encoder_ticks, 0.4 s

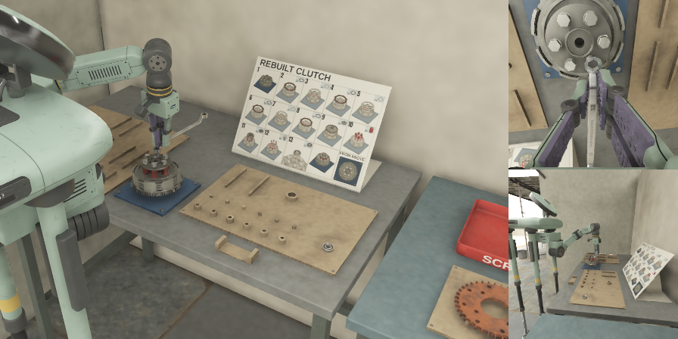R joints -80 110 63 119 66 102 131, 594 112 132, 8 10 -99, -6 99 9, 10. Torso joints 584. Base. Camera -301 -855 856, 68 50 -53, 61 -79 3
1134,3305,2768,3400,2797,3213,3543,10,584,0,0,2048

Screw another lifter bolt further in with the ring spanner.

1106,3342,2794,3383,2749,3237,2977,0,584,0,0,2048
